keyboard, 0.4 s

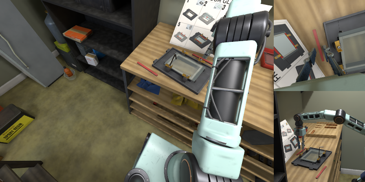R 434 460 556, 0 100 -1, -68 0 -73, 30. Base. Head 30 58. Camera 1392, 0 85 53, 100 0 0

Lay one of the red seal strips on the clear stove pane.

> d2 f28 q1
